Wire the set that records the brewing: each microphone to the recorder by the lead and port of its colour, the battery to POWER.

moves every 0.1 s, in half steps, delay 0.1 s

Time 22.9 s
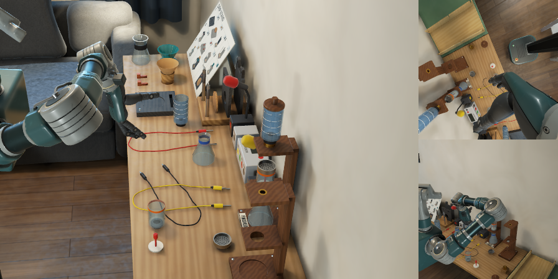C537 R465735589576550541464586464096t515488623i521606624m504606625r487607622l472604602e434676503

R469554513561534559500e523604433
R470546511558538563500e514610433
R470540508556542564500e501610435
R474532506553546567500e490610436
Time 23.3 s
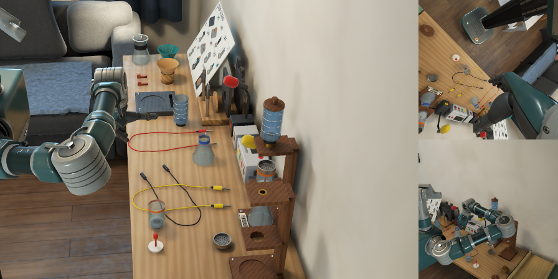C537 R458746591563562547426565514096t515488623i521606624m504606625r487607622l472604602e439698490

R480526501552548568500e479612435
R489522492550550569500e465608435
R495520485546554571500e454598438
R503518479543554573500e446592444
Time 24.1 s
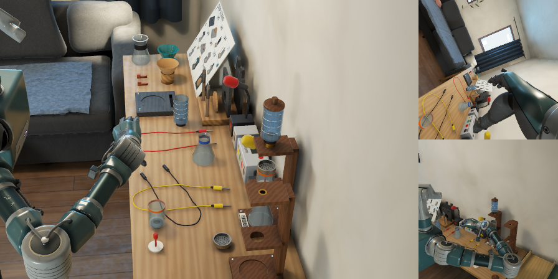C537 R457756583528576559461453579096t515488623i521606624m504606625r487607622l472604602e422738465

R524534441532556569500e414540458
R525536434528554566500e416526461
R525540429527554563500e418514465
R524544426525554559500e420504468
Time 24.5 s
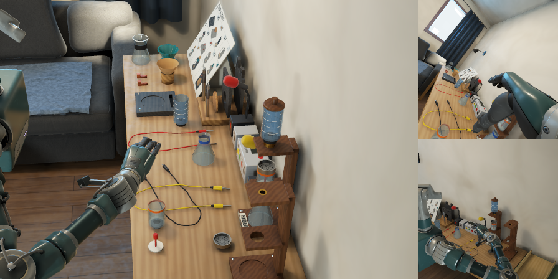C537 R463764569515572567524431568096t515488623i521606624m504606625r487607622l472604602e405746456

R518548424522552558500e423494471
R515550421519550553500e430486476
R510550421518550549500e436478478
R506548421516548546500
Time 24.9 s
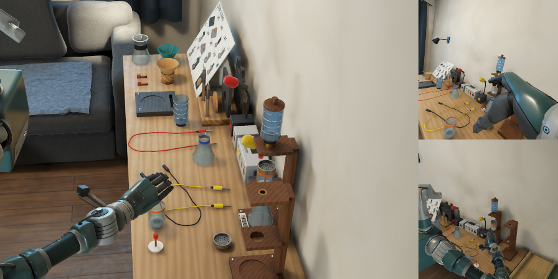C537 R467774552514566574573443538096t515488623i521606624m504606625r487607622l472604602e389745449

R503546420514544542500
R500544424511542537500
R496542428510540533500
R493540432508538530500
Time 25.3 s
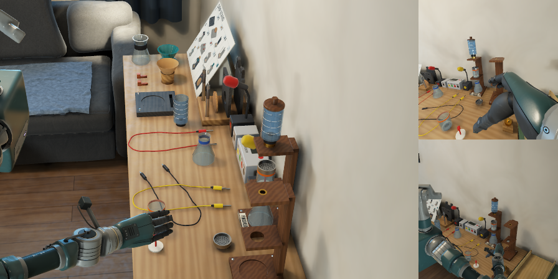C537 R468784534519563576594466505096t515488623i521606624m504606625r487607622l472604602e378739446

R491536437505536529500
R490530443505532524500
R490526449503528521500
R489524456503526519500
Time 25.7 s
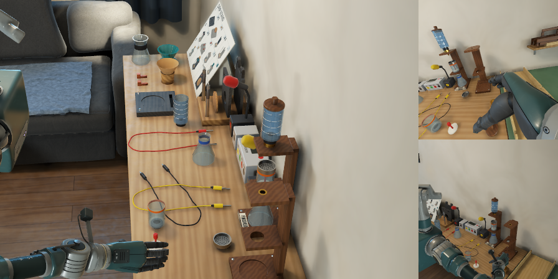C537 R466792520525563573597486479096t515488623i521606624m504606625r487607622l472604602e373731445

R489520461501524515500
R490518467502520513500
R491514473501516511500
R492510479499512507500
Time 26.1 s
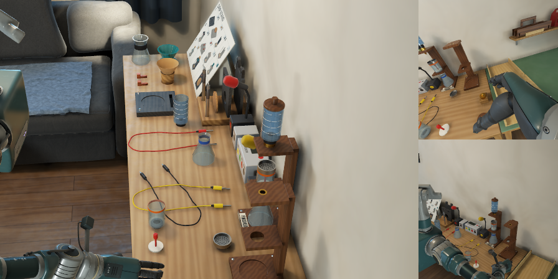C537 R465796511530565570593497463096t515488623i521606624m504606625r487607622l472604602e371725444

R494506487500508504500
R496504493
R499502498501502502500
hold
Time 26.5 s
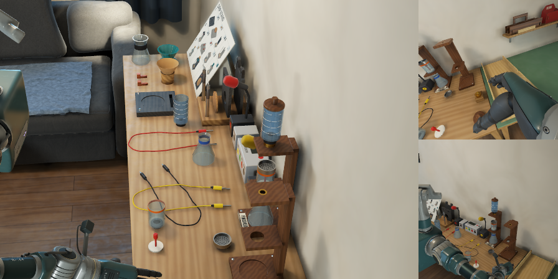C537 R464798508532566568591500458096t515488623i521606624m504606625r487607622l472604602e371723444

hold
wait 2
R498498505
R499496507
hold
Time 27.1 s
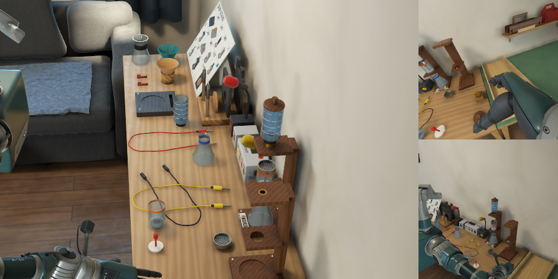C537 R464798508532566569591500458096t515488623i521606624m504606625r487607622l472604602e371723444

hold
hold
B501502501
B504508505
B508516510
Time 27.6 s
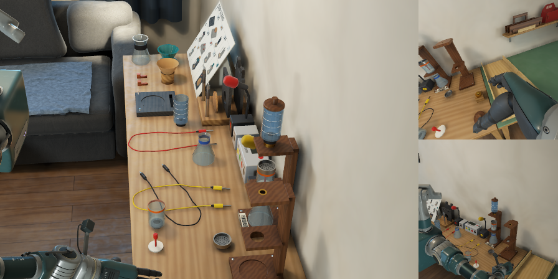C537 R464797509532565569591500458096t515488623i521606624m504606625r487607622l472604602e371723445

B512524515
R503500510498500501500 B515532520
B518540524
B521546528
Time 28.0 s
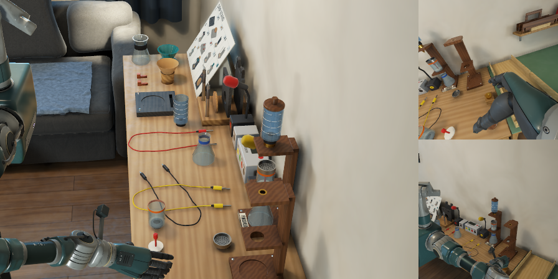C537 R472798526528566570593500463096t515488623i521606624m504606625r487607622l472604602e381723455

B523551531
B525555534
R501498502 B527559536
B528562537
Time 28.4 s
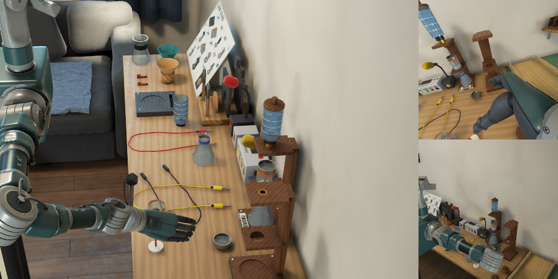C537 R486798560521566572596500472096t515488623i521606624m504606625r487607622l472604602e401723479

B528564539
B528565540
B529565540
B529563538
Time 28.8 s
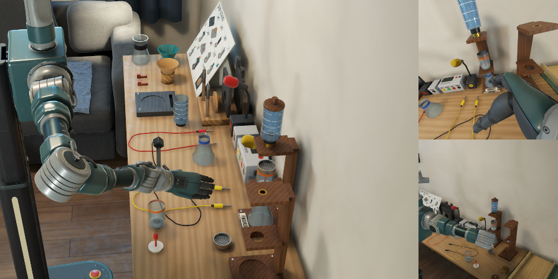C537 R498798603513566574599500483096t515488623i521606624m504606625r487607622l472604602e423723512

B528561537
B526557535
B524553533
B522548529
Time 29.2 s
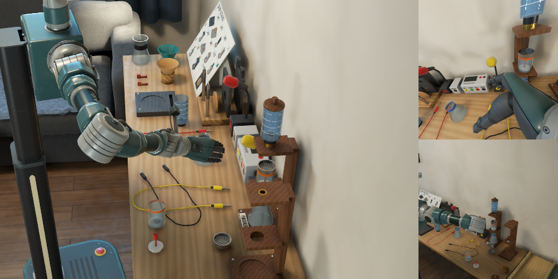C537 R506798645504566575600500494096t515488623i521606624m504606625r487607622l472604602e441723547

B519542526
B516536522
B513529518
B510521513
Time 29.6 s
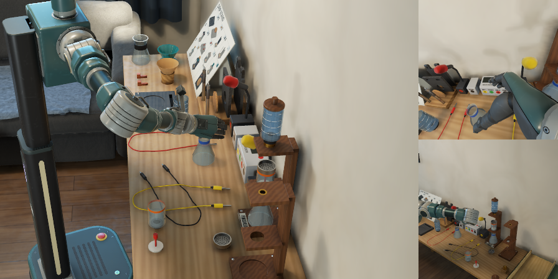C537 R508797673499566575600500501096t515488623i521606624m504606625r487607622l472604602e451723573

B507512508
hold
hold
hold
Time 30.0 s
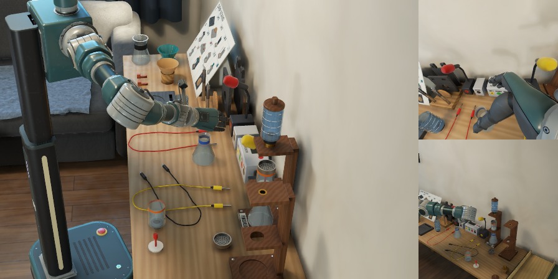C537 R508798681497566575600500503096t515488623i521606624m504606625r487607622l472604602e454722582

hold
hold
hold
hold
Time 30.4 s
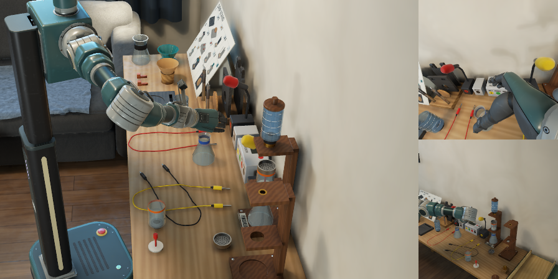C537 R508798680497566575600500503096t515488623i521606624m504606625r487607622l472604602e454723581

hold
hold
R498508505497500499500t500505501i500495501m500494500r500495500l500496502
R499522512493500499500t500511501i500489501m500489500r500489500l500492504
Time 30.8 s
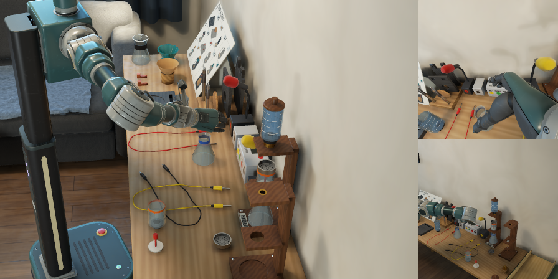C537 R508798680497566575600500503096t515488623i521606624m504606625r487607622l472604602e454723581

R502544517486500498500t500511501i500488501m500488500r500488500l500492504
R503562523479500499500t500512500i500488500m500488500r500488500
R502570526478500500500t500506501i500498500m500498500r500494500l501495502
R502568526477500498500t501526499i500488500m500493499r500494500l501494503
